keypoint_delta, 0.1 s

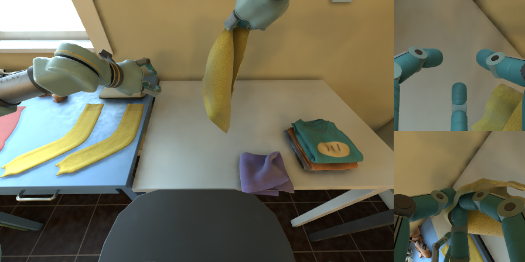R 99 102 422, -7 53 84, 4 85 -53, 2, tips 0 -11 145, 5 6 144, -7 4 144. L -151 291 472, 35 57 74, 24 -82 52, 40, tips 0 28 146, 24 -14 146, -24 -14 147. Base. Head 0 49. Camera 1291, 0 75 66, 100 0 0

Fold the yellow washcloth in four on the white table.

R500500500500504497500496502t500510495i491492493m510493493 L500500500501496502499504497t500500500i500500500m500500500 B500500500 E500499
